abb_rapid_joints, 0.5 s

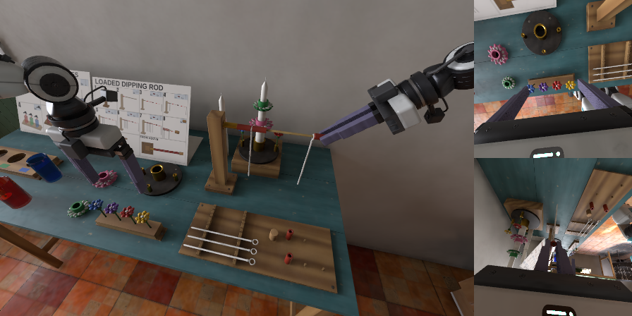R joints 99 37 -100 64 -40 71 109, 586 -114 255, 1 71 -71, -100 1 0, 15. L joints -30 117 21 112 108 -71 31, 395 383 170, 0 0 -100, 0 -100 0, 128. Torso joints 386. Base. Camera 151 18 552, 71 16 -68, 22 -98 0
T_ROB_R: MoveAbsJ [99.0,36.9,-99.9,63.9,-39.7,70.9,109.2], vmax, fine, tool0;
T_ROB_R: g_MoveTo 14.8;
T_ROB_L: MoveAbsJ [-30.0,117.2,20.9,112.1,108.1,-70.8,31.1], vmax, fine, tool0;
T_ROB_L: g_MoveTo 128.0;
Set_torso [386.1];
Set_base [0.0,0.0,0.0];

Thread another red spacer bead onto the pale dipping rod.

T_ROB_R: MoveAbsJ [99.3,30.2,-100.7,64.8,-40.1,65.1,114.4], vmax, fine, tool0;
T_ROB_R: g_MoveTo 0.0;
T_ROB_L: MoveAbsJ [-30.1,117.2,20.8,112.1,108.0,-70.7,31.1], vmax, fine, tool0;
Set_torso [387.1];
